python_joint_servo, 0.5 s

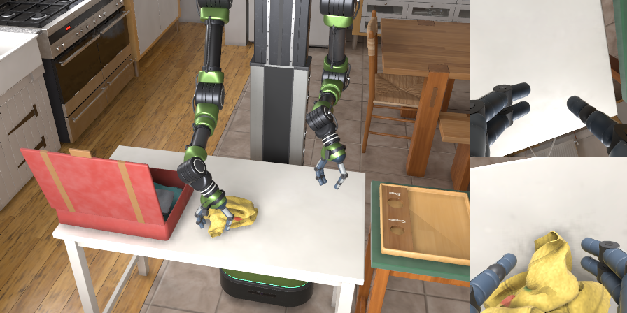R joints -4 22 56 41 -77 87, 589 -113 47, 0 0 -100, -4 -100 0, 72, tips 0 -45 145, 12 44 146, -12 44 147. L joints -5 -26 121 -41 -67 -103, 388 264 142, 25 0 -97, 48 87 13, 40, tips 0 29 145, 12 -28 146, -12 -28 146. Torso joints 747. Base. Camera 1862 276 1232, -81 -20 -56, -23 97 -1
right.servo_j([-0.074, 0.389, 0.981, 0.716, -1.340, 1.524])
right.gripper.move(0.072)
right.move_thumb(0.000, -0.045, 0.145)
right.move_index(0.012, 0.044, 0.146)
right.move_middle(-0.012, 0.044, 0.147)
left.servo_j([-0.088, -0.449, 2.116, -0.711, -1.171, -1.806])
left.gripper.move(0.040)
left.move_thumb(0.000, 0.029, 0.145)
left.move_index(0.012, -0.028, 0.146)
left.move_middle(-0.012, -0.028, 0.146)
torso.move(0.747)
base.move(0.000, 0.000, 0.000)

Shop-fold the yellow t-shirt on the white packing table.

right.servo_j([-0.073, 0.428, 0.841, 0.735, -1.262, 1.453])
right.move_index(0.012, 0.044, 0.147)
right.move_middle(-0.012, 0.044, 0.146)
left.move_index(0.012, -0.029, 0.147)
